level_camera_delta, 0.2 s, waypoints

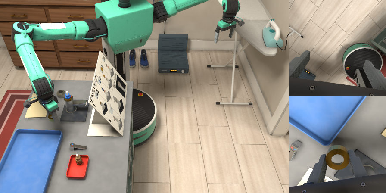R -459 1055 915, 1 100 0, -70 1 71, 43. L 499 921 1451, 0 100 0, -87 0 -50, 110. Base. Camera 1187, 1 70 71, 100 -1 0

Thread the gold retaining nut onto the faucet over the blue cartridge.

R472476526501475501490 L500500500 B500500500
